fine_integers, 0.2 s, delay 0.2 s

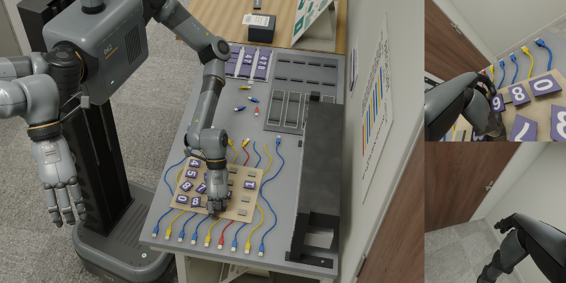R 359 -518 482, 0 0 -100, 71 -71 0, 96, tips 17 -13 122, 29 106 123, 6 107 125, -18 107 121. L 478 -111 7, 1 -1 -100, -54 84 -1, 23, tips 17 -19 108, 26 -73 109, 6 -43 75, -13 -40 67. Base. Camera 902 -933 1296, -31 61 -73, 89 45 -1
35922,-51847,48209,29013,12009,-90,9600,1685,-1271,12193,2906,10598,12349,560,10701,12461,-1797,10681,12108,47798,-11080,732,-8766,30115,-134,2268,1724,-1927,10795,2639,-7342,10928,560,-4347,7457,-1309,-4007,6658,0,0,0

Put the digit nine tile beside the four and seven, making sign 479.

35901,-51848,48209,29012,12007,-88,9600,1682,-1267,12195,2905,10593,12350,560,10697,12462,-1797,10676,12109,47757,-11153,619,-8742,30046,-58,1546,1724,-2427,10795,2587,-6821,10928,560,-4348,7467,-1333,-4009,6591,-1,18,2
